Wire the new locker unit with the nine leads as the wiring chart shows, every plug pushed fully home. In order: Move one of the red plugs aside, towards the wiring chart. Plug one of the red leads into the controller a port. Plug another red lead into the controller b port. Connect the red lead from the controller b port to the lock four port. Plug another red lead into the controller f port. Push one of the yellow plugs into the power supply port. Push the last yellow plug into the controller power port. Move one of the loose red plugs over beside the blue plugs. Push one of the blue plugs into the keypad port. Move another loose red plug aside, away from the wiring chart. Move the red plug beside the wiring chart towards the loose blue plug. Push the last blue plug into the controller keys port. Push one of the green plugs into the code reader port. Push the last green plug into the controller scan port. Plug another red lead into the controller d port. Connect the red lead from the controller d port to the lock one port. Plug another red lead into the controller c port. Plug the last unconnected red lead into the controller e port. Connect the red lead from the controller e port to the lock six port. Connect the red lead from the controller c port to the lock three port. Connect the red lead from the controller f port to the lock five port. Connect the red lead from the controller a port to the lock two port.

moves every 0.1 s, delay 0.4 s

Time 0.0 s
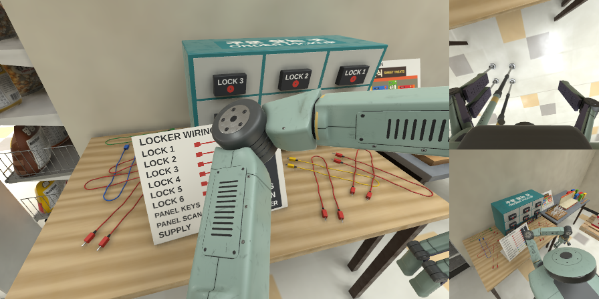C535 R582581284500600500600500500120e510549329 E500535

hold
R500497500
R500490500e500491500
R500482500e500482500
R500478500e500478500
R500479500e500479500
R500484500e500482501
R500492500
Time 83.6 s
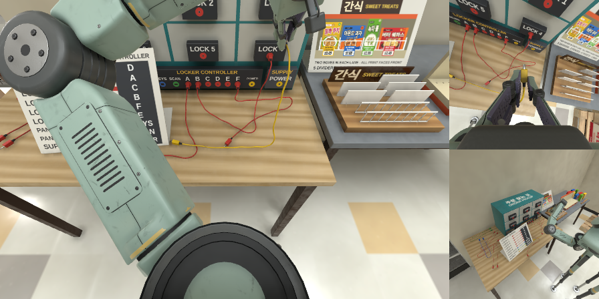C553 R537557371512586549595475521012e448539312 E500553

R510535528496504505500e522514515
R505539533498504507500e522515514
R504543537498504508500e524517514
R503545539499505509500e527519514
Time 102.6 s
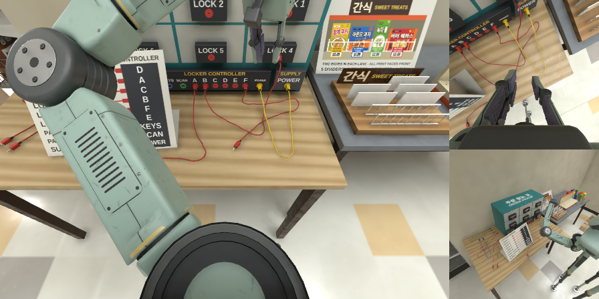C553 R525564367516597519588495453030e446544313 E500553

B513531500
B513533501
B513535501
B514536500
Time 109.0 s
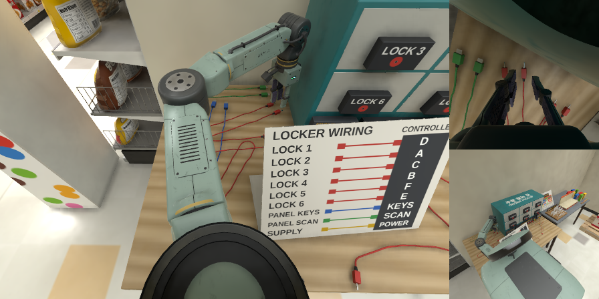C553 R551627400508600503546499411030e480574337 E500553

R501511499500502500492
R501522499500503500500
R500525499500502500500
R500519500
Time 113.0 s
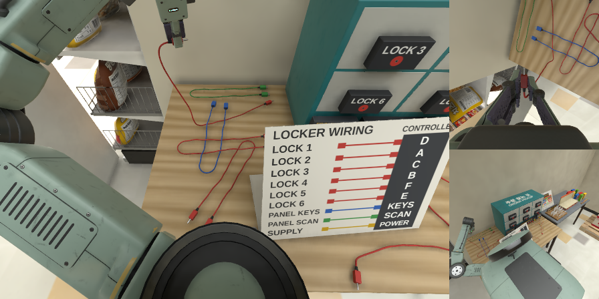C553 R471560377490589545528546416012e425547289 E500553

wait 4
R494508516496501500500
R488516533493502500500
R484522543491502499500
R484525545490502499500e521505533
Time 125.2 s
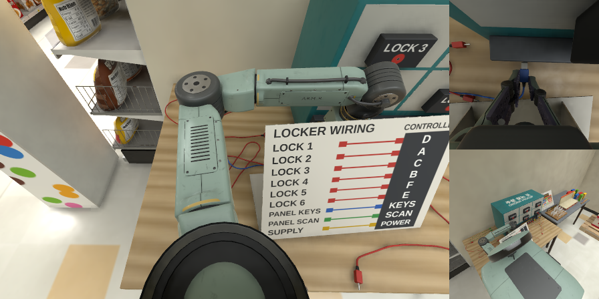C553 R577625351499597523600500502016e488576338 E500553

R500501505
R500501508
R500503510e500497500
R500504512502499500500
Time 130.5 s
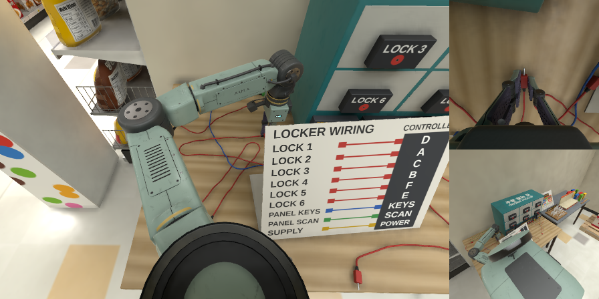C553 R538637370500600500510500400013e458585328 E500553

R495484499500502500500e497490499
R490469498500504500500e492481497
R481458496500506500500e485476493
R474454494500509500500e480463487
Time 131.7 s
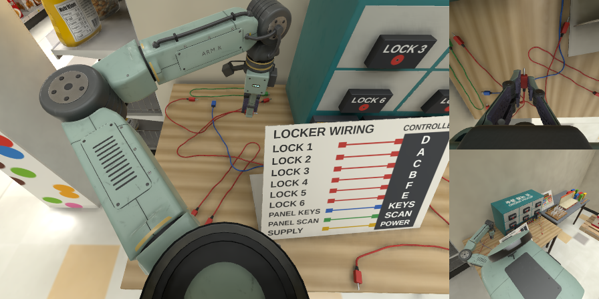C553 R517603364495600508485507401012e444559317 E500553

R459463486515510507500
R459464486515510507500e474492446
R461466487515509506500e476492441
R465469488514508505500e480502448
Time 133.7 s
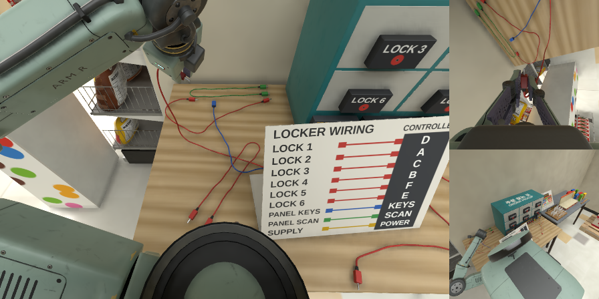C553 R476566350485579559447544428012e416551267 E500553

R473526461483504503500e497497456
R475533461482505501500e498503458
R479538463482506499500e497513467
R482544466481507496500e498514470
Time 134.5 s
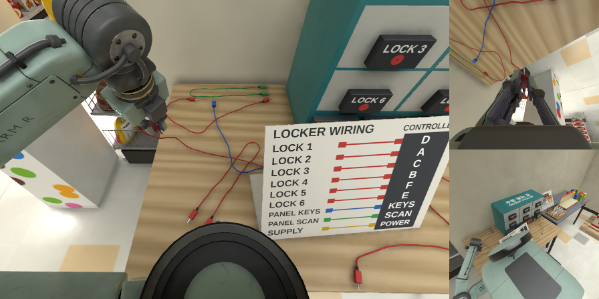C553 R461586326488595530437516424012e413556244 E500553

R497552481490507497500e498527492
R501547486495507499500e499526492
R503542490499506500500e501522492
R503535494500504500500
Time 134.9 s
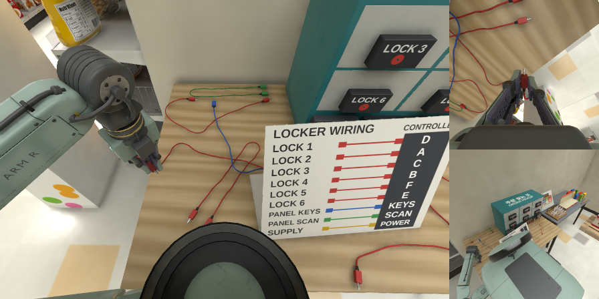C553 R456607314498600507430503428012e413563235 E500553

R502529497500503500500
R501522499
R501517499501501500513
R500509500501500500500
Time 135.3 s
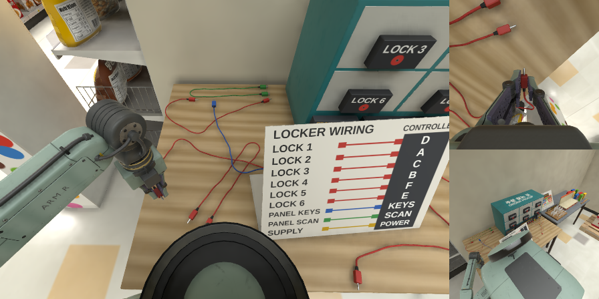C553 R456628309500600500424500435012e412575231 E500553

R500503500
hold
hold
hold
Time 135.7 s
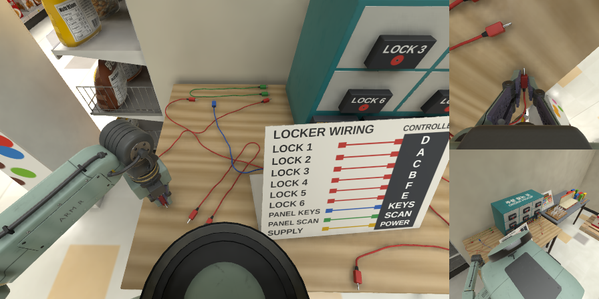C553 R457637308501600500423501437014e412581230 E500553

hold
hold
hold
hold
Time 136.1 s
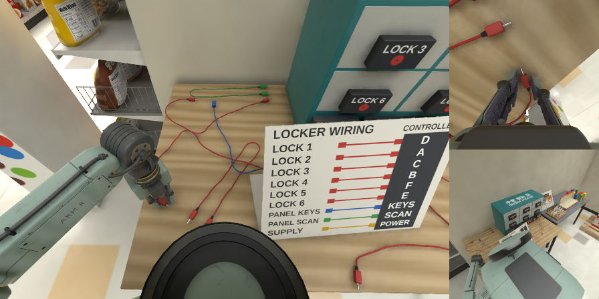C553 R457637308500600500423501436025e413581229 E500553

hold
hold
hold
hold
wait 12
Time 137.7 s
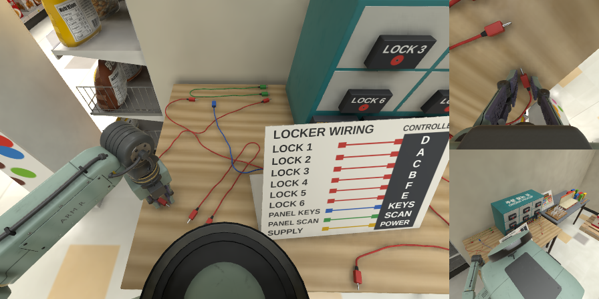C553 R457637308500600500423501436025e413581229 E500553

hold
hold
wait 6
R500488500500500500505
R500476500
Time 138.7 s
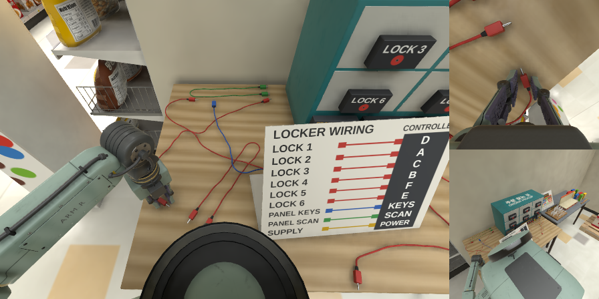C553 R457637308500600500423501436025e413581229 E500553

R502475502499500500500
R506481506498499499500
R517486517495498498500e494484537
R528489526493497497500e495482557
R539492532492495496500e498488568
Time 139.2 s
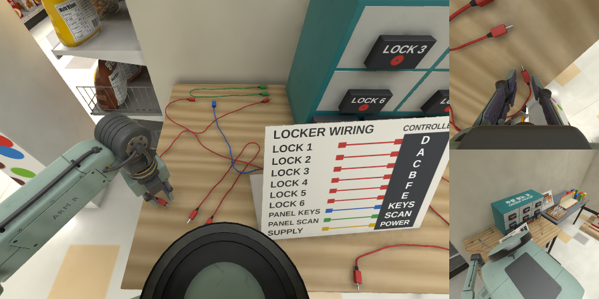C553 R457630308500600501423500436030e412579230 E500553

R546494532493494495500e505493571
R549496526495494496500e510492563
R553498520497494497500e513495557
R555498515499494498500e515495551
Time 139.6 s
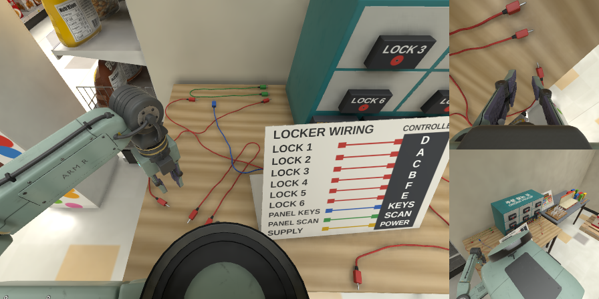C553 R466624317504600493425498433030e410572245 E500553

R558498512500494498500e519493550
R558499510501494498500e522494548
R556500508502494499500e526493546
R558499508502494499500e529493546
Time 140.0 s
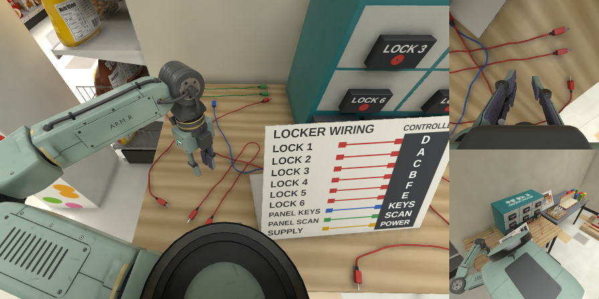C553 R488623327510599486432496427030e414569273 E500553

R556499508501494498500e533493543
R550502507501495498500
R540505506501496499500
R526509504501497499500
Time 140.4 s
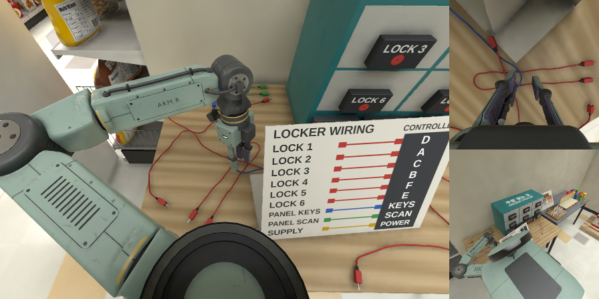C553 R513622332512599488438497421030e424565296 E500553

R514512503501498499500
R505508501
hold
hold
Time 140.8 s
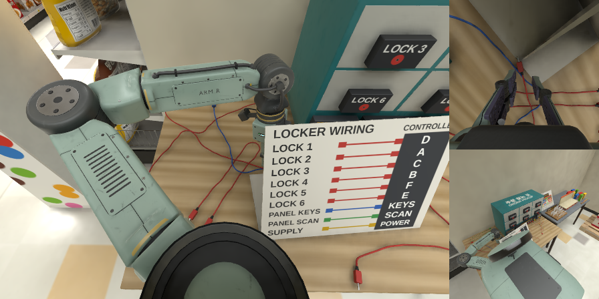C553 R533623335513599489444499417030e438563313 E500553

hold
hold
hold
hold
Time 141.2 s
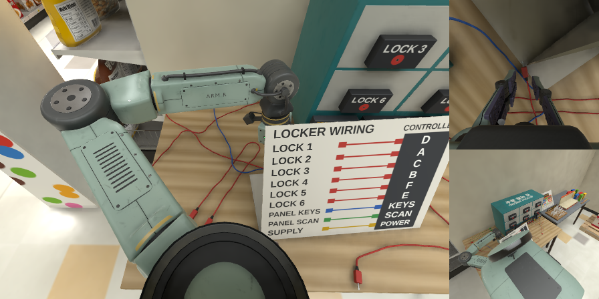C553 R536626335514598490445499417030e440565315 E500553

hold
hold
hold
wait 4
R501506498502496503494
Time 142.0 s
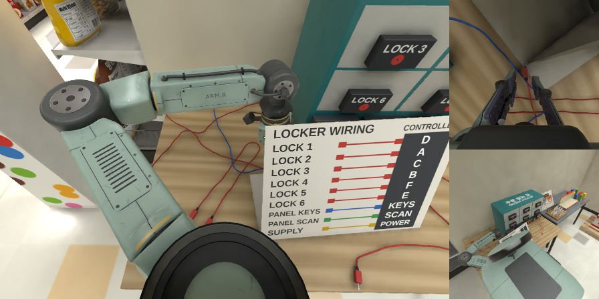C553 R536626335514598490445500417030e440565315 E500553

R502512496504492506500e508488505
R502514497504493505500e508491505
R501514498502497503500e504499504
R500515499501499501500e503504503
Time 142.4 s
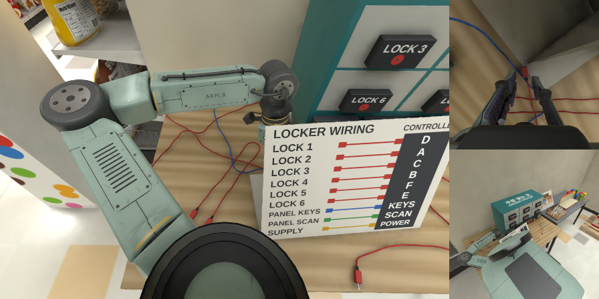C553 R536626335514599491446500416030e440565315 E500553

R500514500
R500508500
hold
hold
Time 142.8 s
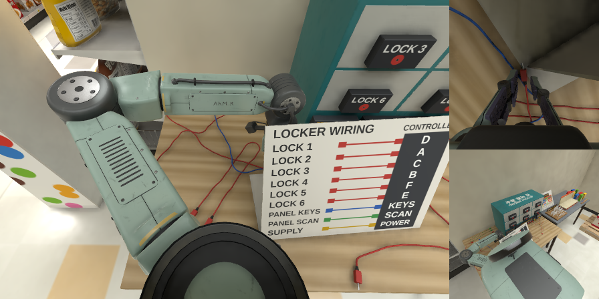C553 R536632334508600496452500412024e443562317 E500553

R500500500500500500476
hold
hold
hold
hold
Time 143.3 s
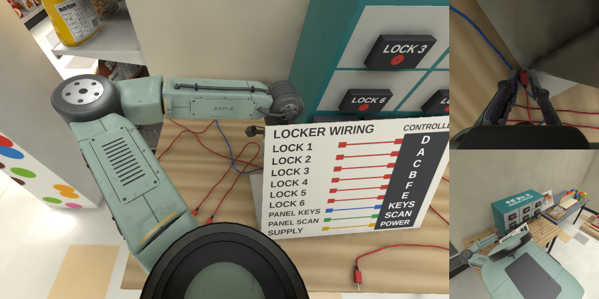C553 R536635334508600496452501412024e443564318 E500553

hold
hold
hold
R499499500
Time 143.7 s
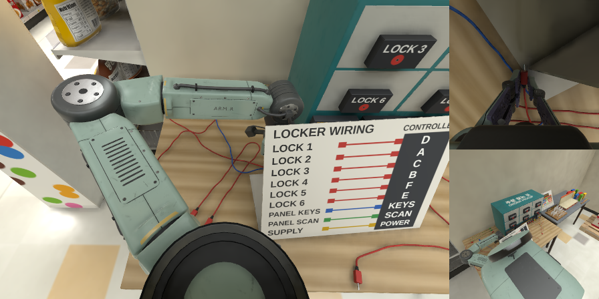C553 R536635334508600496452501412013e443564318 E500553

R499496500
R500493500
R501491500
R500493500
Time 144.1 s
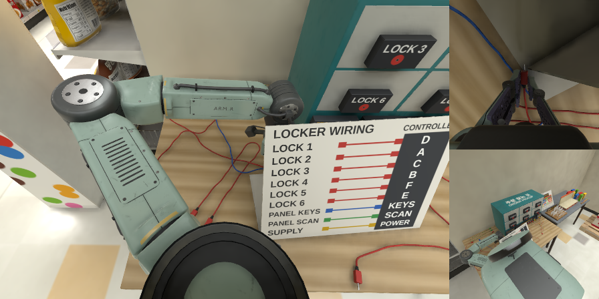C553 R536635334508600496452501412012e443564318 E500553

R500497500
hold
hold
R500494507500494502500
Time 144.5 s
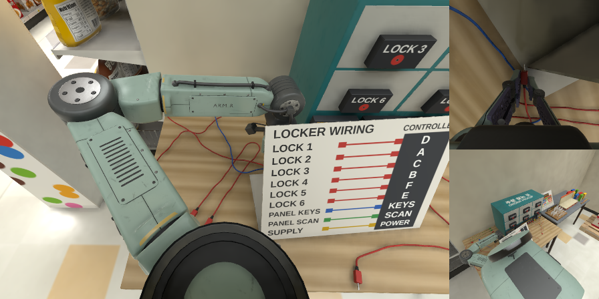C553 R536632334508600496452501412012e443563317 E500553

R500489515501487504500
R500487519502483505500e511483505
R500487522502482504500e512482504
R498489524501481503500
R494492527500479503500
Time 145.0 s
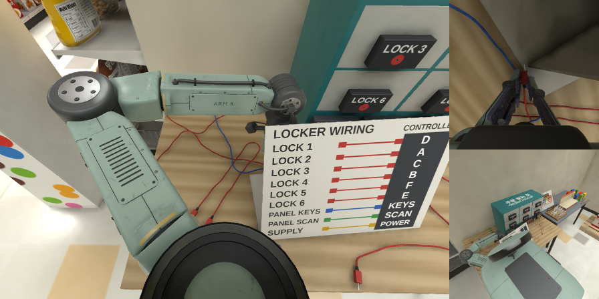C553 R536631335507600496456500410012e444562318 E500553

R492495529500478502500
R491497529501478500500e502496500
R489499529501477500500e500496499
R487501528501477499500e500498499
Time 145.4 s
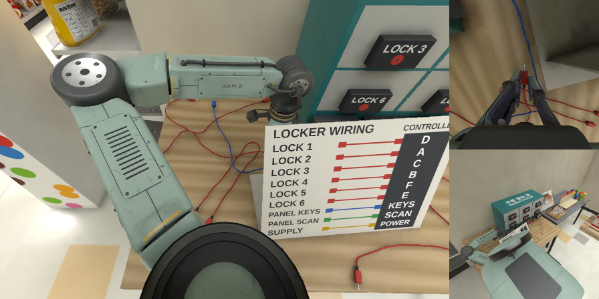C553 R536626344502600499481500402012e448555320 E500553

R486502526501477498500e496501497
R485503523501478498500e492502495
R484506521502478497500e490504494
R485509518502480497500e490504494
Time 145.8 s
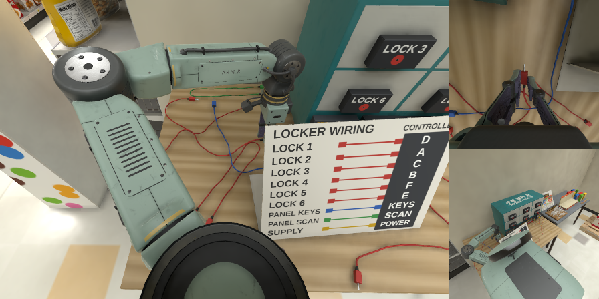C553 R532624357500600500515500401012e450554320 E500553

R486514514502482497500
R488518512502485498500
R492519507502490499500
R497516504501495499512
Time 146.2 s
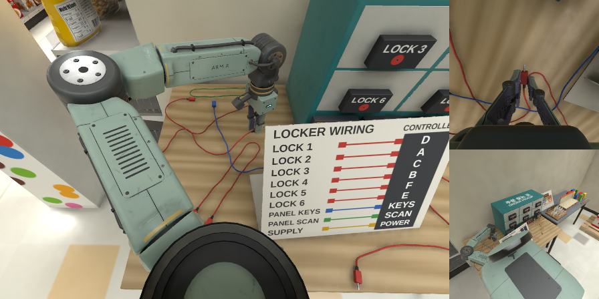C553 R525626367504600502548500412012e447555318 E500553

R499510501
hold
hold
hold
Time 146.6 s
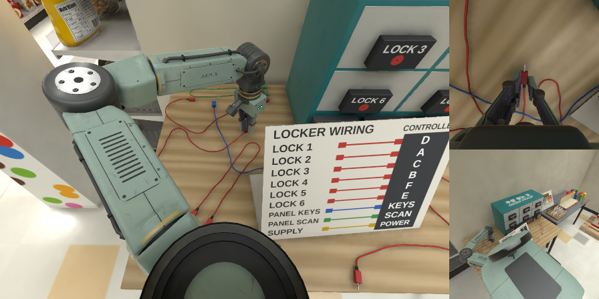C553 R520633372506600505566500425012e444559317 E500553

hold
R500486500500500500515e501490498
R500473500e501484496
R497473503501498500500
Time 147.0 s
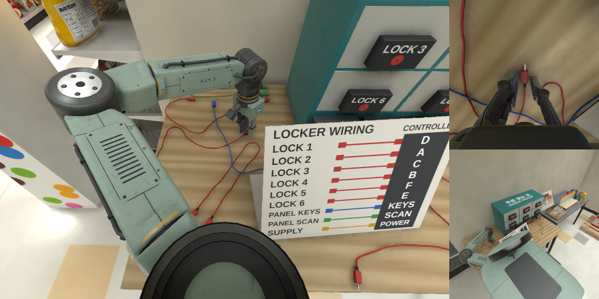C553 R520635373507600505567499425025e443560317 E500553

R493481509501494499500
R482488521501485498500
R472492533503477498500e495498495
R465494540505472498500e496496495
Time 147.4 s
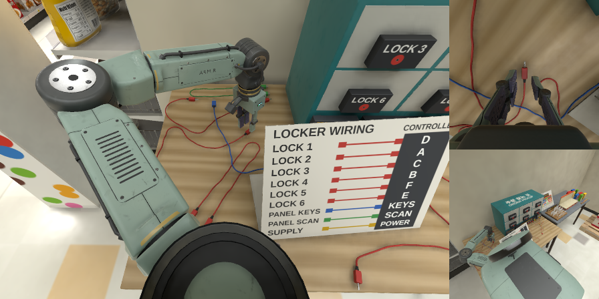C553 R520628373507600506567500426032e444556316 E500553

R461494545505469497500e498497497
R461495545506469498500e501497500
R463496543506470499500
R471499534505475500500
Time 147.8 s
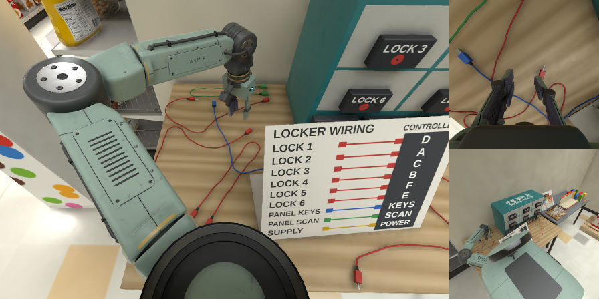C553 R509622386507599513587500450039e442554313 E500553

R480504524504482500500
R489510515503490500500
R494514507502495500500
R498510503
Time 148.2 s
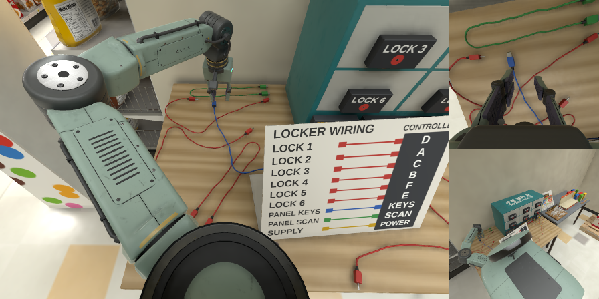C553 R494621402503598521599500487039e442554314 E500553

R500503501
hold
hold
R499512499499499501485e502501502
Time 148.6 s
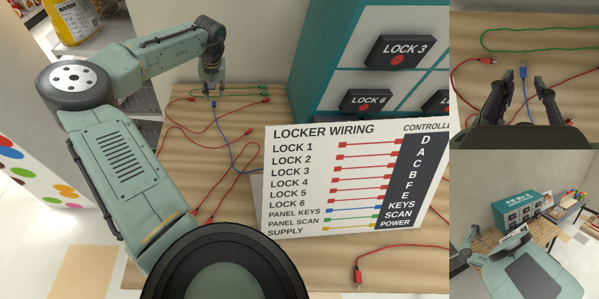C553 R490625407500597524600500501039e443556316 E500553

R499524498498498501500e502508504
R499527499498498500500e501512504
R500521500e500509502
R500512500
R500503500500500500476
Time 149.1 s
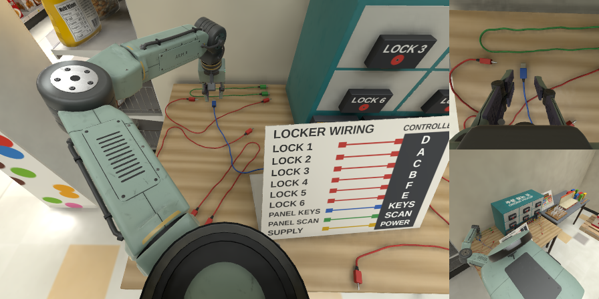C553 R490627408499597524600500502039e444557316 E500553

hold
hold
hold
hold
